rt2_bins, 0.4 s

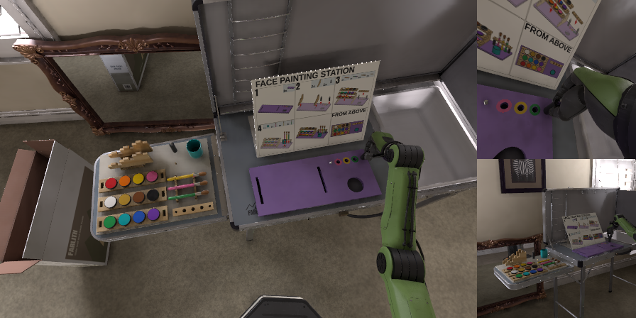R 764 -229 851, 1 0 -100, 99 -16 1, 5, tips 15 33 125, 16 61 125, 6 45 70, -10 42 62. Base. Camera 349 195 1691, 41 4 -91, 4 -100 -2

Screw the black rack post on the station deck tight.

0 128 128 128 128 128 128 240 126 112 132 126 144 132 128 128 128 128 128 128 128 128 128
